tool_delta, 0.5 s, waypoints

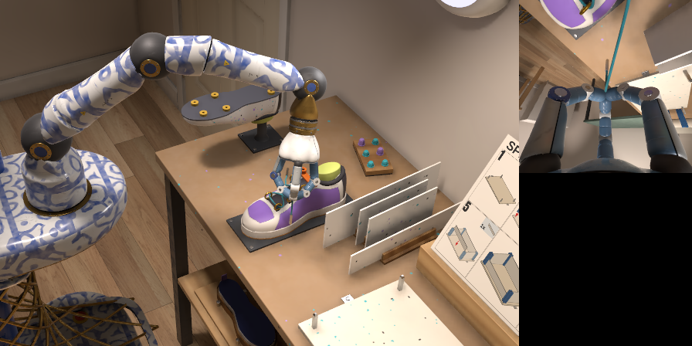R 92 1146 1271, -11 90 -41, 83 -15 -54, 0, tips 0 -8 133, 7 4 135, -5 2 134. Base. Camera 1313, 1 65 76, 100 -2 0

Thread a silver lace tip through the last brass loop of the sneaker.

R521518579496524457500t500508495i487493490m511494491 B500500500
